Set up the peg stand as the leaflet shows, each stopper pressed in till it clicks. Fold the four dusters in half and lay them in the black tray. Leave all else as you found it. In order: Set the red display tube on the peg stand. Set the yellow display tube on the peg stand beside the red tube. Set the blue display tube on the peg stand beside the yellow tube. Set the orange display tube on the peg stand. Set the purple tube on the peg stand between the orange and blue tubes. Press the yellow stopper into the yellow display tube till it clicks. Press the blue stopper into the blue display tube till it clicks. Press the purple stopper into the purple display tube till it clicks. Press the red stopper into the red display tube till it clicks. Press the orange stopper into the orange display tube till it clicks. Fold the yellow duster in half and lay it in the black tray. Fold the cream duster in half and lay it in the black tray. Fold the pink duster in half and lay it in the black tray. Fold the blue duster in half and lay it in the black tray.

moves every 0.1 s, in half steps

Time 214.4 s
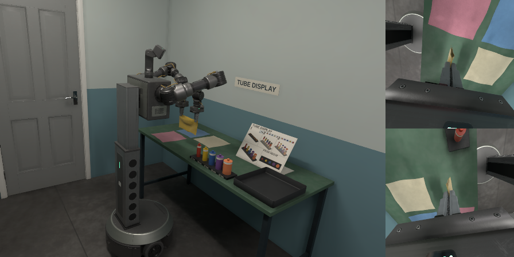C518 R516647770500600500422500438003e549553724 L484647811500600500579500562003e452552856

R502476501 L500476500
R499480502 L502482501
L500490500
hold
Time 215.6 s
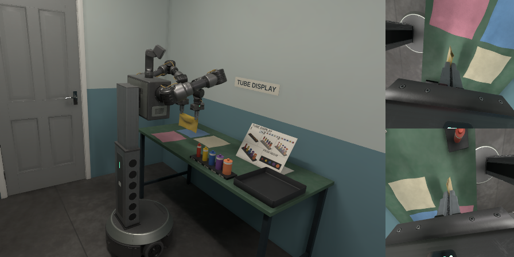C518 R517643770500600500422500438003e549550723 L484643811500600500579500562003e451549856

hold
hold
hold
hold
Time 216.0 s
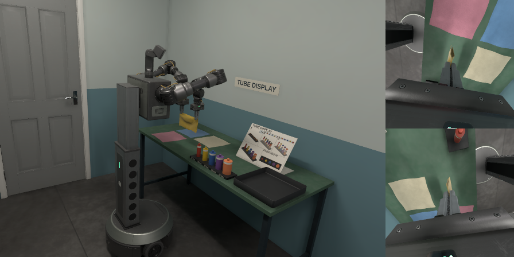C518 R517643770500600500422500438003e549550723 L484643811500600500579500562003e451549856

hold
hold
hold
hold
B500500498
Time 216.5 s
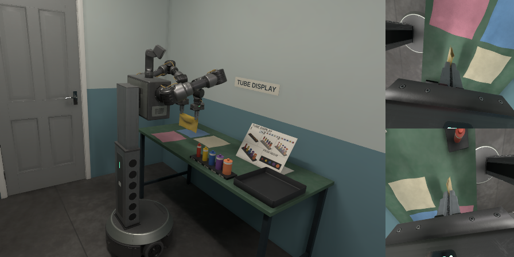C518 R517643770500600500422500438003e549550723 L484643811500600500579500562003e451549856

B500500494
B500500487
B500500479
R502500496500502500500 B500500472
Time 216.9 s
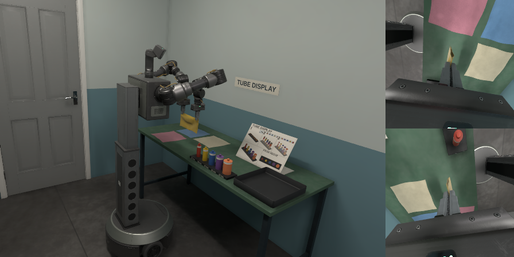C518 R518643767500600500420500441003e548550719 L487643809500600500581500559003e455549855

B500500465
B500500458
B500500452
L501500498 B500500446
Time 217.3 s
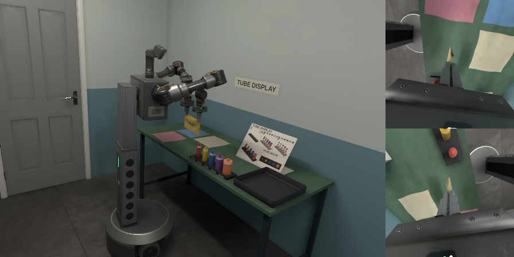C518 R522643752500600500412500453003e546550704 L497643798500600500588500548003e469549849

B500500441
B500500436
R502498496 B500500431
B500500426
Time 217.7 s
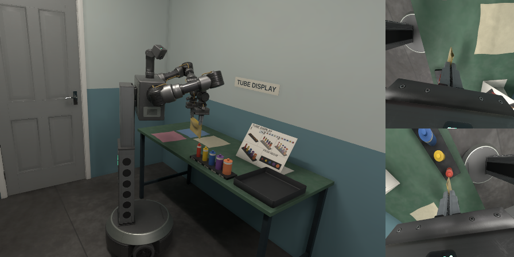C518 R525643731500600500405500470003e540550680 L509643781500600500595500531003e490550837

B500500423
B500500419
R498500499 L500498500 B500500416
B500500414
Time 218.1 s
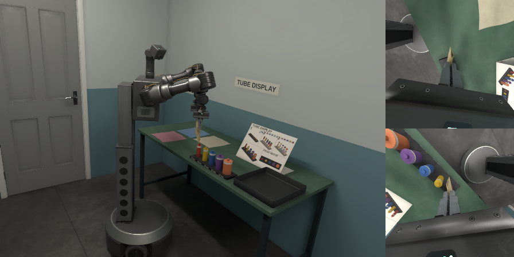C518 R523643709500600500400500490003e525550652 L518643761500600500599500510003e513550817

B500500414
B500500412
B500500411
B500500410
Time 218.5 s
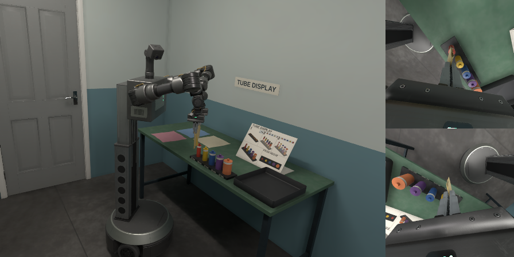C518 R513643679500600500402500519003e502550627 L522643731500600500598500482003e532549789

L498500499 B500500412
B500500412
B500500415
B500500417
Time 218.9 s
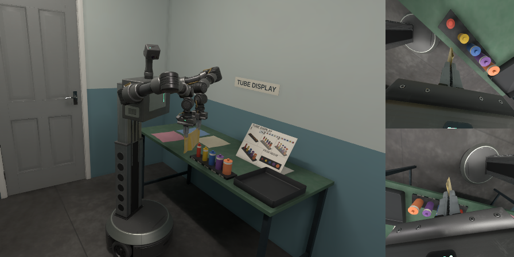C518 R497643656500600500409500542003e474550608 L519643703500600500591500458003e543549758

B500500422
B500500426
B500500429
B500500433
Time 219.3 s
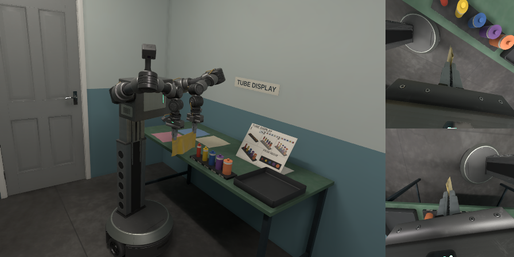C518 R480643640500600500420500561003e446550598 L512643682500600500580500440003e546549729

B500500438
B500500444
L501500503 B500500450
B500500456
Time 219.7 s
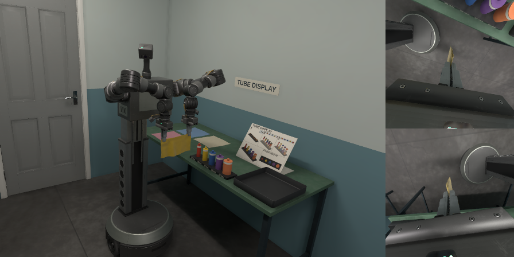C518 R466643632500600500430500571003e424550595 L504643669500600500571500429003e545549707

R501500503 B500500463
L501500503 B500500469
R502500501 B500500476
L501498503 B500500484
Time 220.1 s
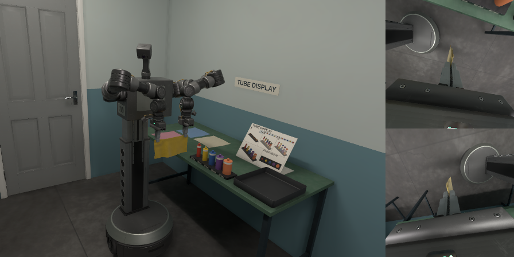C518 R457643627500600500437500578003e412550595 L497643660500600500563500423003e542550695

R502500501 L503498503 B500500491
B501500497
B504500500
B509500500
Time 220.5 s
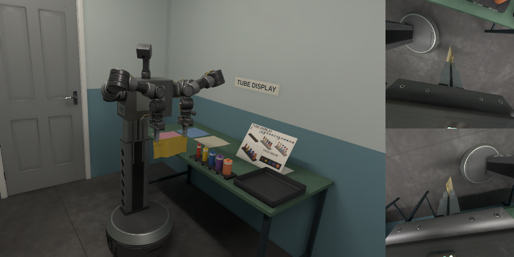C518 R457643627500600500438500578003e410550594 L498643659500600500562500422003e542549693

R501500498 B515500500
L502502496 B521500500
B527500501
B532500501
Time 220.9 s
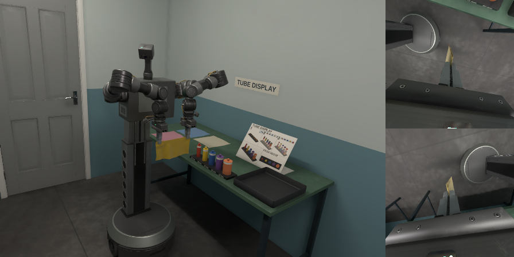C518 R462643619500600500438500578003e415550588 L503643652501600500562500422003e547549687

B537500500
B541500500
B545500500
B550500500
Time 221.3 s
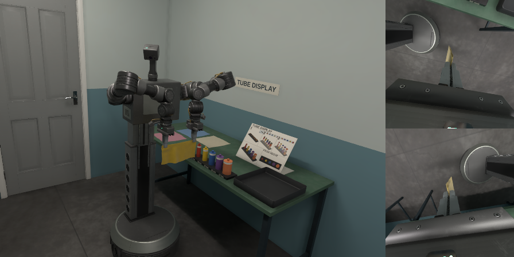C518 R473643605500600500438500578003e425550575 L514643638500600500563500422003e557549674

B555500500
B559500500
B562500501
B566500500
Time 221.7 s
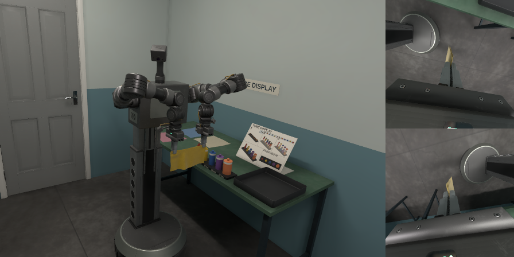C518 R488643585500600500438500578003e440550556 L529643618500600500563500422003e571549654

B568500500
B570500500
B572500501
B574500500
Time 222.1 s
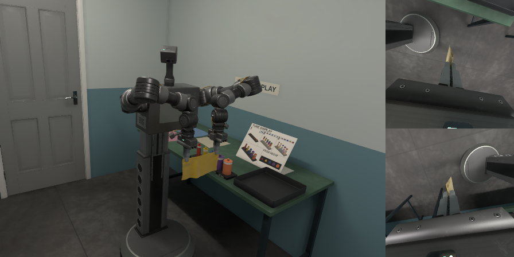C518 R505643562500600500438500578003e457550533 L546643595500600500563500422003e589549632

B576500500
B578500500
B577500501
B578500500
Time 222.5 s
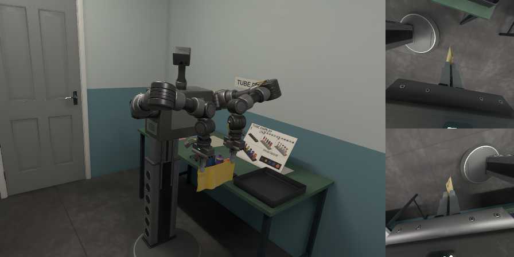C518 R525643537500600500438500578003e476550507 L566643569500600500563500422003e608549606

B577500500
B576500500
B576500501
B574500501
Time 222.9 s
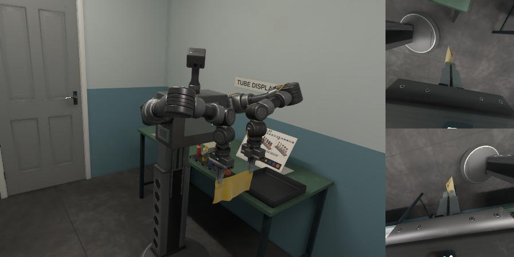C518 R544643512500600500438500578003e495550482 L585643544500600500563500422003e627549581

B571500500
B570500500
B567500500
B564500500
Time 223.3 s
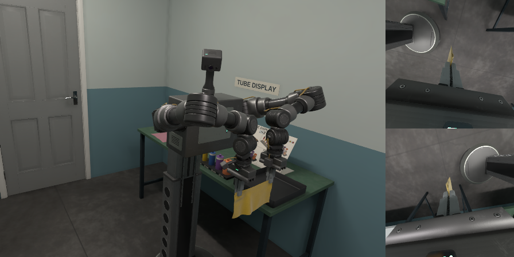C518 R561643489500600500438500578003e513550459 L602643522500600500563500422003e645549558

B560500500
B557500500
B553500500
B549500500
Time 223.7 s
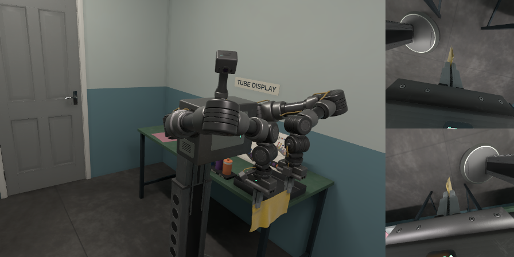C518 R574643473500600500438500578003e527550440 L615643505500600500563500422003e659549539

B544500501
B538500501
B534500500
B530500500
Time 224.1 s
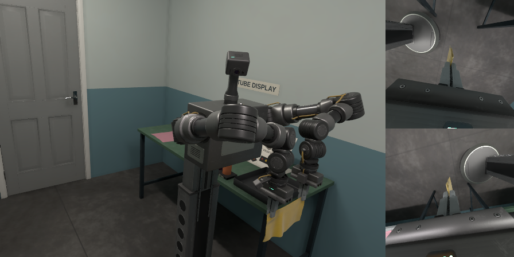C518 R585643458500600500438500578003e538550427 L626643491500600500563500422003e669549526

B523500500
B518500500
B512500500
B508500500
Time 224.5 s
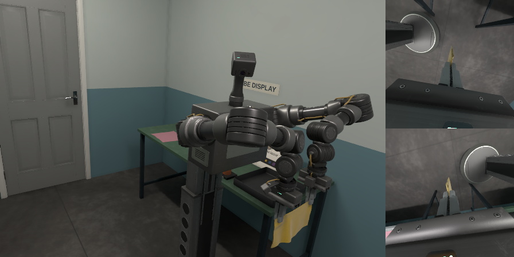C518 R589643453500600500438500578003e543550420 L630643485500600500563500422003e674549520

B503500501
B500500505
B499500512
B500500520
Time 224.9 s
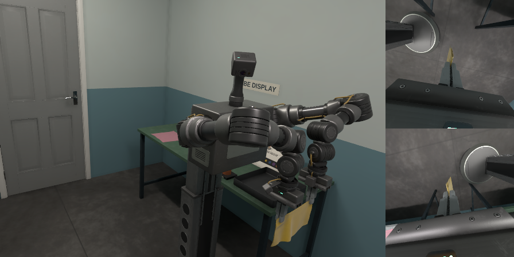C518 R590643453500600500437500577003e545550420 L631643486500600500564500423003e675549521

B500500527
R504500502 B500500533
L504500502 B500500539
B500500545
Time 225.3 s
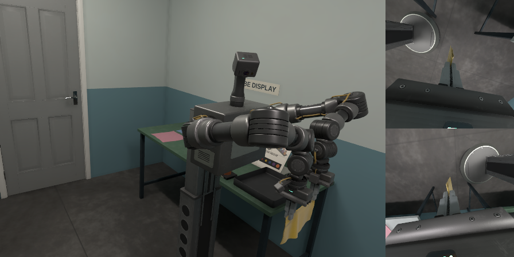C518 R600643458500600500430500571003e557550420 L637643494500600500571500429003e677549533

R499500502500498500500 B500500551
R500500500 B500500558
R502500501 L501500503 B500500563
B500500567
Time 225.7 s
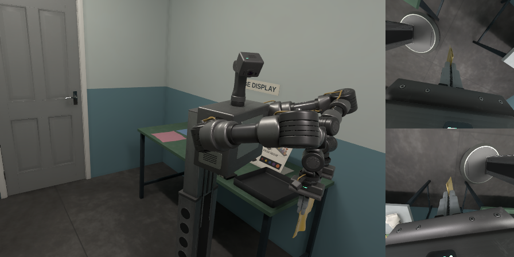C518 R617643469500600500417500556003e579550424 L646643512500600500582500443003e679549554

B500500570
B500500576
L499500502500498500500 B500500580
B500500582
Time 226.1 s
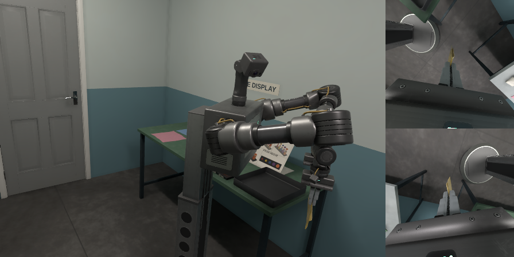C518 R634643486500600500407500537003e606550434 L653643535500600500593500463003e676549583

B500500584
B500500586
B500500589
B500500590
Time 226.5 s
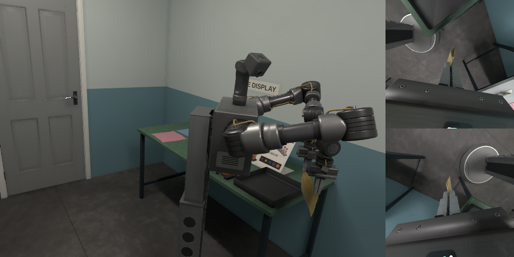C518 R647643507500600500401500516003e634550452 L655643559500600500599500485003e665550614

R499498502 B500500589
B500500590
B500500589
B500500588
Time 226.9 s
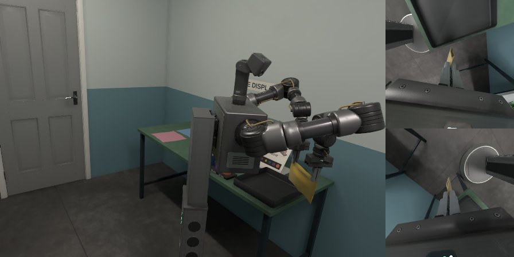C518 R656643537500600500401500487003e657550477 L649643589500600500599500513003e646550642

B500500587
B500500583
B500500580
B500500577
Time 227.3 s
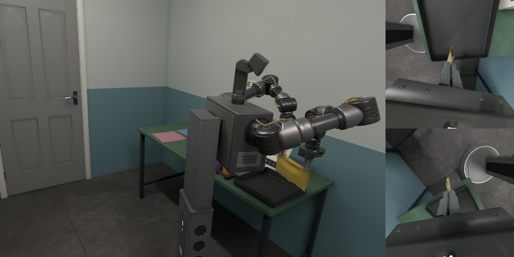C518 R657643563500600500407500464003e672550506 L638643612500600500593500536003e623550663

R499500497 B500500574
B500500569
B500500564
B500500559
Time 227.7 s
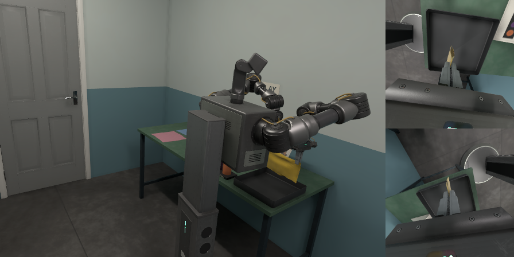C518 R653643584500600500415500447003e679550532 L625643629500600500584500554003e599550676

B500500554
B500500548
L501498498 B500500540
R502500496 B500500534
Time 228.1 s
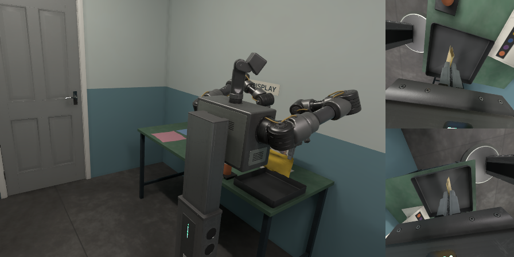C518 R648643597500600500422500437003e681550550 L615643638500600500577500563003e582550682

B500500528
L501500498 B500500522
B500500515
L501500498 B500500508
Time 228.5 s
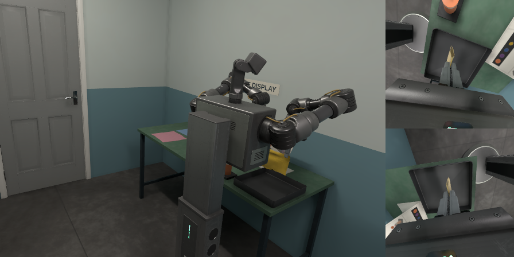C518 R645643604500600500427500432003e681550559 L610643642500600500573500569003e573549684

hold
hold
hold
hold
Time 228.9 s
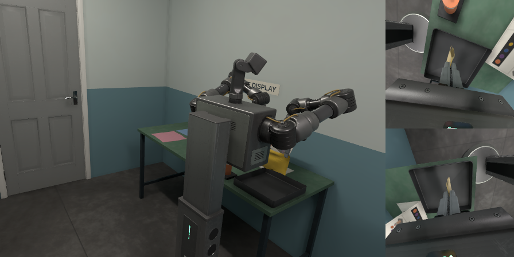C518 R645643604500600500427500432003e681550560 L610643642500600500573500569003e573549684

hold
hold
hold
hold
R506502502 L505502504
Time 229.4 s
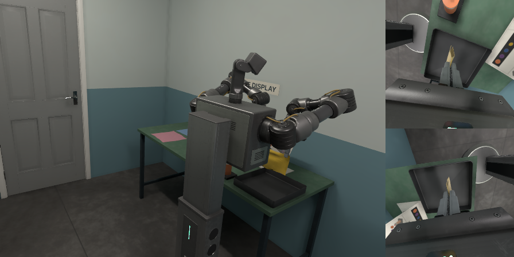C518 R645643604500600500427500432003e681550560 L610643642500600500573500569003e573549684

R510504508 L510504508
R516506513500502500500 L516506513500502500500
R521510517 L523508518
R527512520500502500500 L529512525500502500500
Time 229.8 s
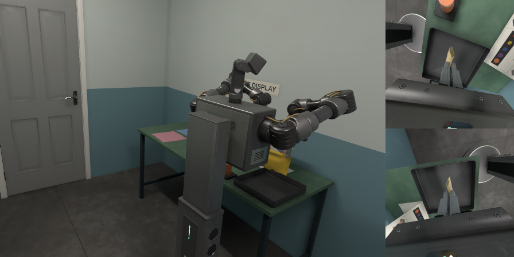C518 R648644606500600500426500432003e682551560 L613644644500600500573500568003e573551684

R533514524500502500500 L535514530
R539516531500504500500 L540516534500502500500
R542518535 L546516536501504498500
R544520535501504498500 L549518539501504498500
